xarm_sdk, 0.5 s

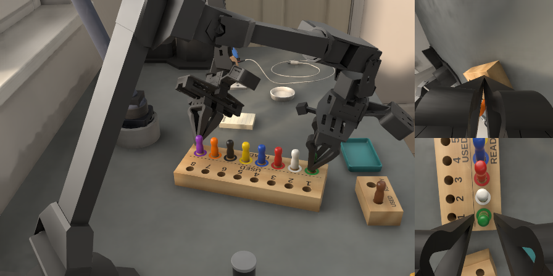R 367 -141 53, -23 5 -97, 20 98 0, 28. L 151 -70 42, -17 -74 -65, 64 42 -64, 0. Camera 294 -779 494, -15 84 -53, 99 14 -5
right.set_servo_cartesian([367.2, -140.9, 53.3, 179.8, -13.7, 168.6])
right.set_gripper_position(366)
left.set_servo_cartesian([150.5, -69.7, 42.4, -135.7, 23.9, 144.7])
left.set_gripper_position(0)

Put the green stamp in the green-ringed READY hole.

right.set_servo_cartesian([359.3, -151.3, 99.0, 179.3, -13.1, 168.7])
right.set_gripper_position(362)
left.set_servo_cartesian([150.6, -67.7, 42.8, -136.4, 23.6, 144.4])
